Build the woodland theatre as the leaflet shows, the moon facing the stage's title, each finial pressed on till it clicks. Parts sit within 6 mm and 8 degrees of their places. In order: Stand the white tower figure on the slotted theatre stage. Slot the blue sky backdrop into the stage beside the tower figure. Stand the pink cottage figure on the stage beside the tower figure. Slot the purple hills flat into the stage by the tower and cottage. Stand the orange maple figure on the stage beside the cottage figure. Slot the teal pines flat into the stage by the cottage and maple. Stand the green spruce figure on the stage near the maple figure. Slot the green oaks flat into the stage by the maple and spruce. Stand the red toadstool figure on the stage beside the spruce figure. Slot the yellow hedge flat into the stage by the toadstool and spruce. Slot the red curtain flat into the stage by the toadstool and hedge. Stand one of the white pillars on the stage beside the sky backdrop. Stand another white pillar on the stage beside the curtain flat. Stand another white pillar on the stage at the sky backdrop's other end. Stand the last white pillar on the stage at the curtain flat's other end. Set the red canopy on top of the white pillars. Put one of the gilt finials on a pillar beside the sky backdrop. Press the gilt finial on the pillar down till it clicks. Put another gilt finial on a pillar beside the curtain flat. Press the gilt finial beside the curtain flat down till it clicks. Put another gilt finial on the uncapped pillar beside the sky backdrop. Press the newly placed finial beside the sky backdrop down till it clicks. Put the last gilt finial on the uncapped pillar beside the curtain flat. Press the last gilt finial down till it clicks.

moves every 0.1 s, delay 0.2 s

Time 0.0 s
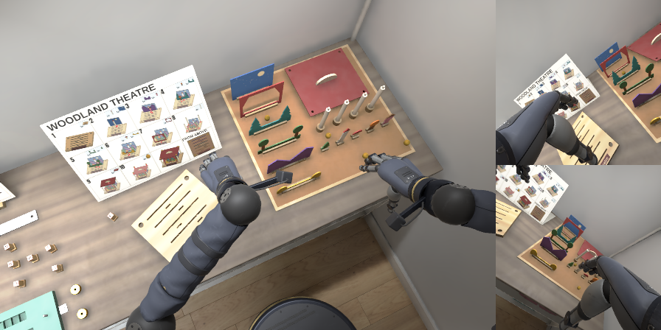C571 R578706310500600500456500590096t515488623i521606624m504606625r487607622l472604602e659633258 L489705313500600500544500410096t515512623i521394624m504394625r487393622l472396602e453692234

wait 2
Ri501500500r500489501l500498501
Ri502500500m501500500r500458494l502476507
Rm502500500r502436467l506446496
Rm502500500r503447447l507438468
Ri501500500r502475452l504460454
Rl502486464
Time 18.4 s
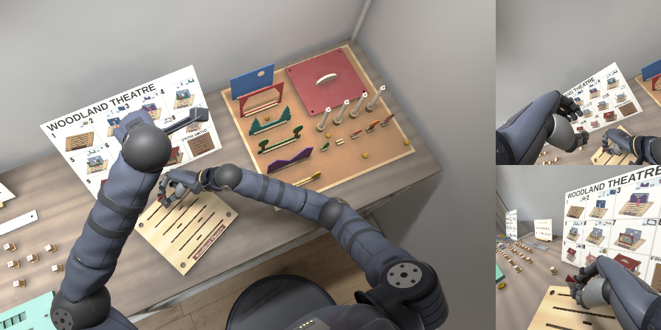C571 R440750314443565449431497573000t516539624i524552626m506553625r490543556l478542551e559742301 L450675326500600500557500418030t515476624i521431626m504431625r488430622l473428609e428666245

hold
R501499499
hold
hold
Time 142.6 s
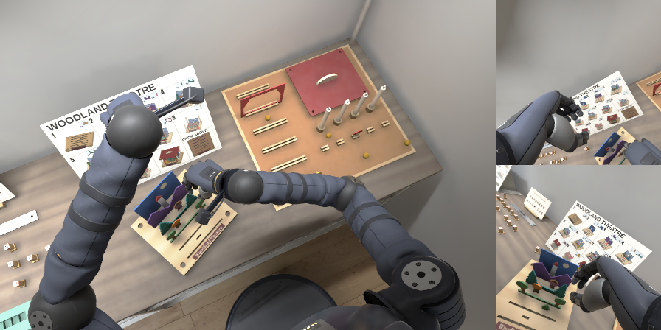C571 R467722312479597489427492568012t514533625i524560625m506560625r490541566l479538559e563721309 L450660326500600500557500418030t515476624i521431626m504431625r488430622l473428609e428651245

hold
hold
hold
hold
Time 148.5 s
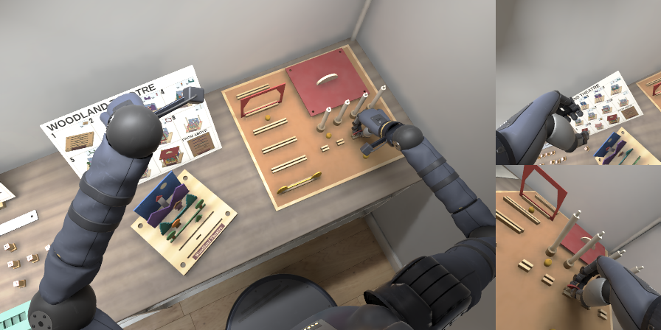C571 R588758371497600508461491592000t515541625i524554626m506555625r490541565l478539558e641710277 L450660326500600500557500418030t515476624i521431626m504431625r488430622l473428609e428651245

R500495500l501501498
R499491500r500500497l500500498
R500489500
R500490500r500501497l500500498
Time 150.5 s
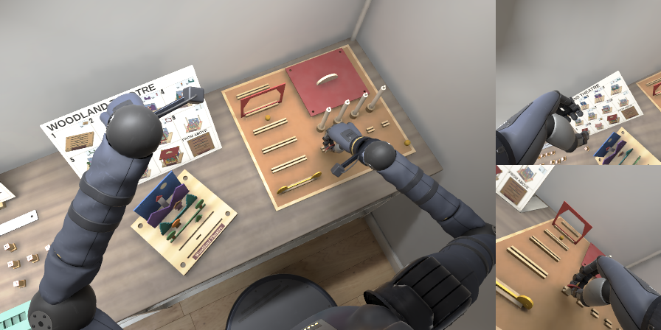C571 R560748353496600509452491587000t515542624i525554625m506555625r490543556l478542550e638714279 L450660326500600500557500418030t515476624i521431626m504431625r488430622l473428609e428651245

R455501470499495501500
R456501471499495501500
R456501471500495500500
R456501471500495500500
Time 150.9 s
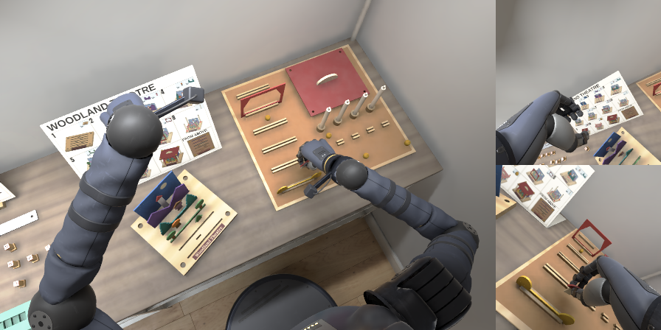C571 R540749340496600508446491584000t515542624i525554625m506555625r490543556l478542550e628722282 L450660326500600500557500418030t515476624i521431626m504431625r488430622l473428609e428651245

R456501471500496500500
R456502471500496500500
R456502470500495500500
R456501471500495500500
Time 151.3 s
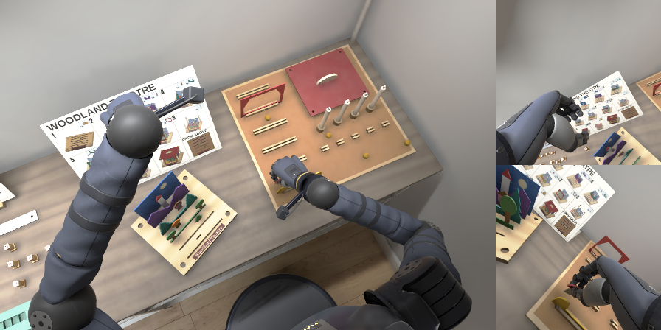C571 R521750327495600508441491580000t515542624i525554625m506555625r490543556l478542550e612732283 L450660326500600500557500418030t515476624i521431626m504431625r488430622l473428609e428651245

R456501471500496500500
R456501471500496500500
R456502471500495500500
R456502471500495500500
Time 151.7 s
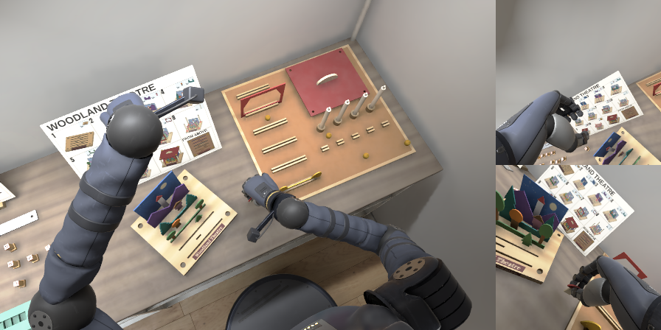C571 R501750314495600508436491576000t515542624i525554625m506555625r490543556l478542550e594739282 L450660326500600500557500418030t515476624i521431626m504431625r488430622l473428609e428650245

R456501471500496501500e461502497
R456501470499496501500e464496507 L500500500
R457501471499495500500e464495505
R460501474500496500500e464496496
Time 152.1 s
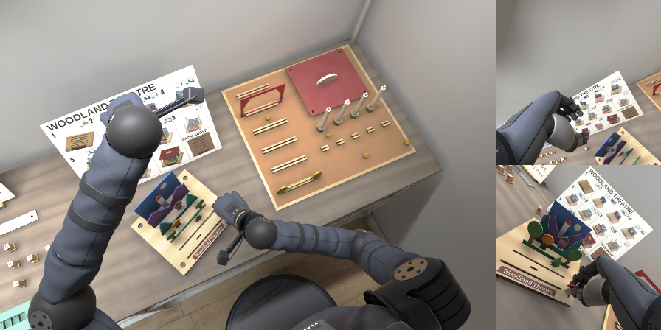C571 R479751299495600507430491571000t515542624i525554625m506555625r490543556l478542550e571741281 L450660326500600500557500418030t515476624i521431626m504431625r488430622l473428609e428651245

R465502476500496500500
R477506484
R490509493500499501500
R498507498
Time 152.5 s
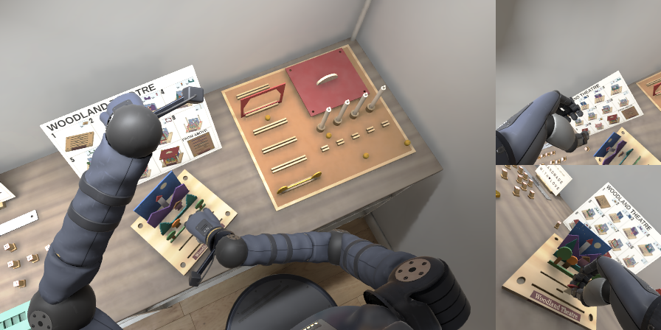C571 R464753289495600507426491567000t515542624i525554625m506555625r490543556l478542550e558740278 L450660326500600500557500418030t515476624i521431626m504431625r488430622l473428609e428650245

hold
R500500500
hold
hold
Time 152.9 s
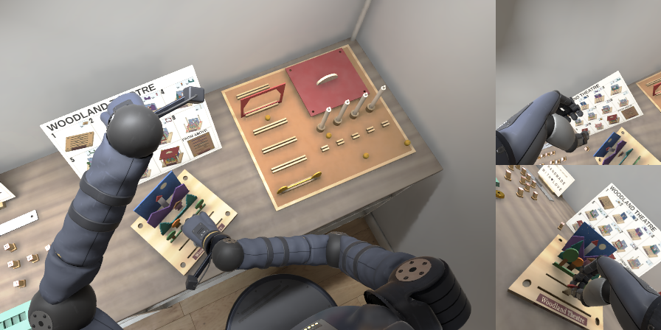C571 R464754289494600507426491567000t515542624i525554625m506555625r490543556l478542550e559740277 L450660326500600500557500418030t515476624i521431626m504431625r488430622l473428609e428650245

hold
hold
hold
hold
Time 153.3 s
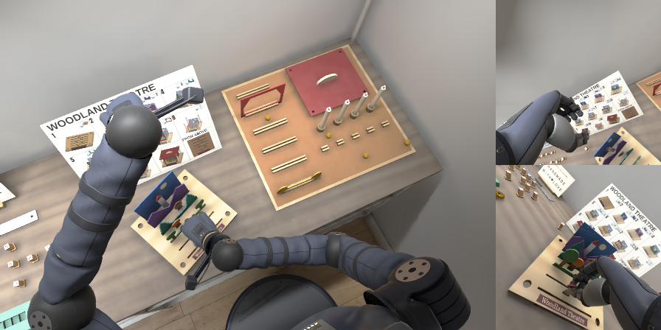C571 R463754289494600507426491567000t515542624i525554625m506555625r490543556l478542550e559740277 L450660326500600500557500418030t515476624i521431626m504431625r488430622l473428609e428651245

hold
R500501500500501499500
R500502500
R500503499500501498500
R500503499500502498500
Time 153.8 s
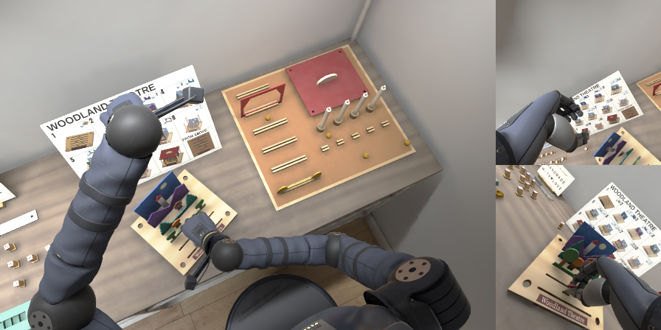C571 R464755289495600507427492567000t515542624i525554625m506555625r490543556l478542550e558740277 L450660326500600500557500418030t515476624i521431626m504431625r488430622l473428609e428651245

R500502500
R500502501
R500502501
R500502501
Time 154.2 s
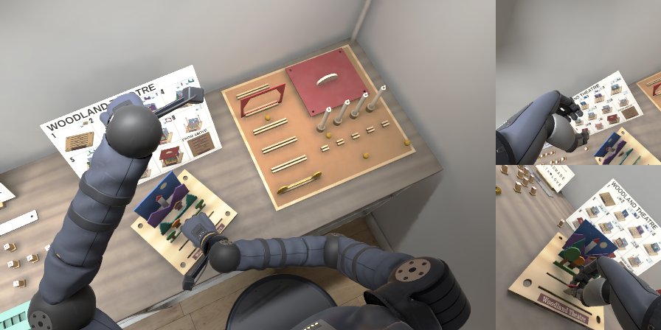C571 R464756289497600507428493569000t515542624i525554625m506555625r490543556l478542550e558740277 L450660326500600500557500418030t515476624i521431626m504431625r488430622l473428609e428650245

R500502501
R500501501t503514495i497491497m500493497
R500501500
R500502500
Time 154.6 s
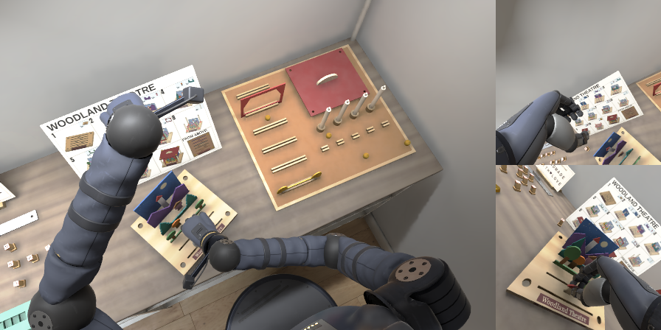C571 R464757289497600507428493569000t515542624i524554625m506555625r490543556l478542550e558740277 L450660326500600500557500418030t515476624i521431626m504431625r488430622l473428609e428651245

R501502500
R501502500
hold
hold
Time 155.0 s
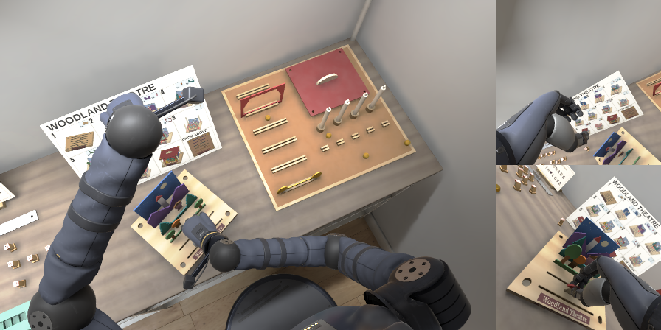C571 R464758289497600507428493569000t515541625i524554626m506555625r490543556l478542550e558741276 L450660326500600500557500418030t515476624i521431626m504431625r488430622l473428609e428651245

hold
R500500500
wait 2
R500501500
R500503500
R500503500
R501503500t502511496i498493497m500495497
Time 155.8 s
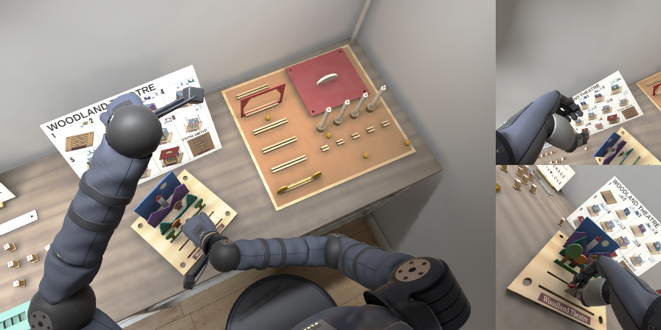C571 R464758289497600507428493569000t515541625i524554626m506555625r490543556l478542550e558741276 L450660326500600500557500418030t515476624i521431626m504431625r488430622l473428609e428651245

Rt501504499i499498499m500498499
Rt500499500i500501500m500501500
R500501500t500498500i500502500m500502500
Rt500497500i500503500m500504500
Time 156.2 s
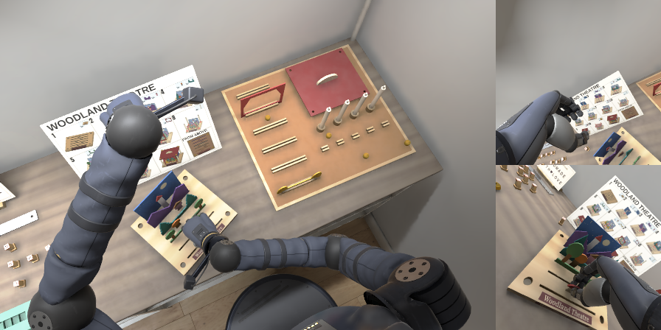C571 R464759289497600507428493569000t515541625i523554626m506555625r490543556l478542550e559741276 L450660326500600500557500418030t515476624i521431626m504431625r488430622l473428609e428650245

Rt500496500i500504500m500505500
Rt500494500i500505500r500498504l500498504
Ri500503500m500501501r500499503l500499503
Rr500498507l501498506
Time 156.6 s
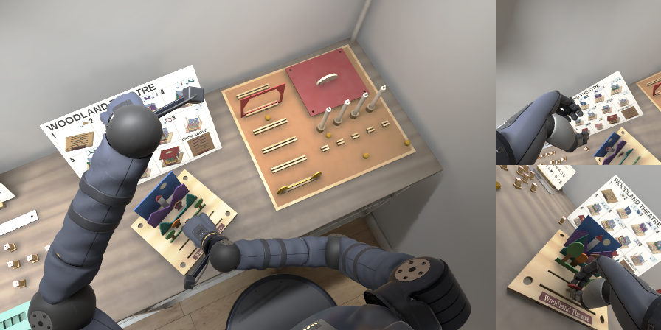C571 R464759289497600507428493569008t515536625i524559626m506561625r490542556l478541551e559741276 L450660326500600500557500418030t515476624i521431626m504431625r488430622l473428609e428651245

Rm500499500r500499504l501499503
Rl500500502
R501500499r500500502l500500502
R502500499r500500502
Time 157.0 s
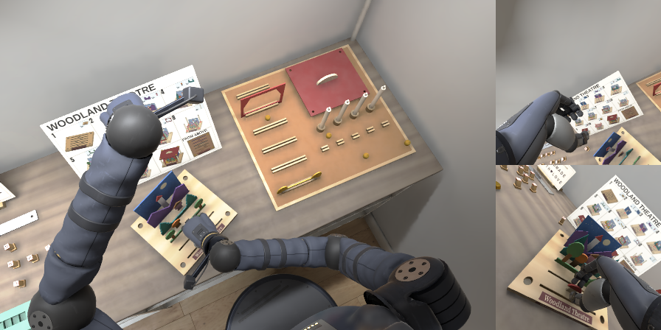C571 R464759289497600507428493569012t515533625i523560626m506560625r490540562l478539556e559741276 L450660326500600500557500418030t515476624i521431626m504431625r488430622l473428609e428650245

R502500499
Rr500500502l500500502
Rr500500502
Rl501500501
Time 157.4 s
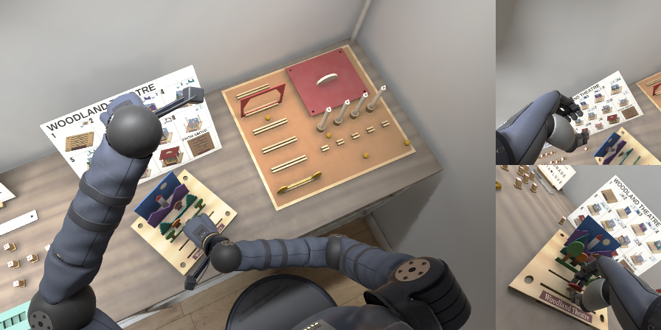C571 R464759289497600507428493569012t515533625i523560626m506560625r490540564l478539558e559741276 L450660326500600500557500418030t515476624i521431626m504431625r488430622l473428609e428650245

Rl501500501
hold
R500498500
R500493500
